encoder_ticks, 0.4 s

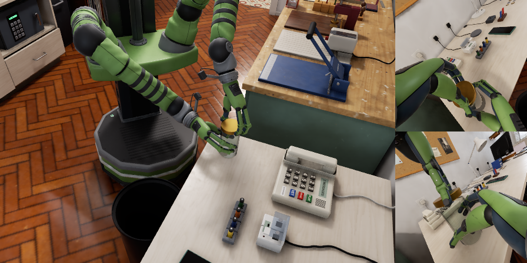R joints 1 69 23 99 -4 -56 23, 754 125 799, 46 79 -41, 89 -40 24, 70, tips 14 0 147, 24 85 144, 5 86 144. L joints -14 42 2 88 -67 36 72, 756 110 886, 0 -1 -100, -98 -21 0, 69, tips 15 1 145, 23 -83 144, 6 -84 144. Torso joints 371. Camera 1476 -348 1621, -67 31 -68, 39 92 4
2062,2831,2315,3174,2005,1415,2305,70,14,0,147,24,85,144,5,86,144,1887,2530,2070,3047,1286,2462,2872,69,15,1,145,23,-83,144,6,-84,144,371

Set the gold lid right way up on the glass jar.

2063,2835,2314,3172,2001,1414,2306,54,14,24,149,22,65,141,5,74,141,1887,2534,2067,3047,1283,2458,2875,55,15,-7,147,22,-77,144,6,-80,143,371
